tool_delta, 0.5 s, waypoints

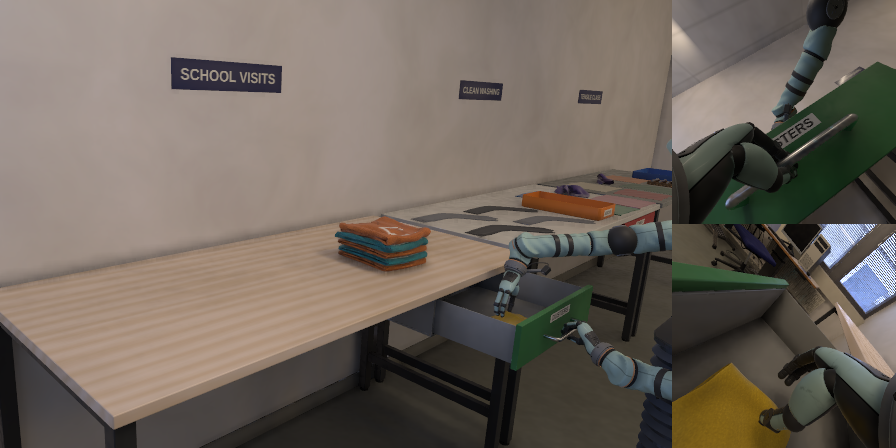R 530 618 1568, -2 100 -2, -68 -3 -73, 44, tips 12 11 105, 18 68 105, 4 68 105. L 676 640 1480, -40 40 83, 29 91 -30, 0, tips 13 -36 103, 18 -42 105, 4 -33 100. Base. Camera 1336, 1 24 97, 100 -5 0

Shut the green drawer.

R507424403508500500501t500500500i500499500m500500500 L498499498500500500500t500472484i496525485m500503498
